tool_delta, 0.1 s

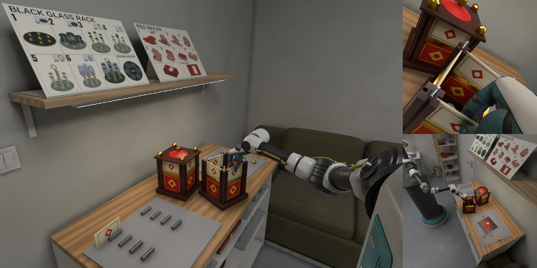R 163 523 992, -4 100 4, -61 -6 79, 2, tips 14 38 125, 24 55 126, 6 56 126, -10 42 56, -22 42 51. Base. Camera 724, 0 33 94, 100 0 0

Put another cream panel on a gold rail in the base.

R500500500500500500512t501493500i500508500m500507500r500499502l500499501 B500500500
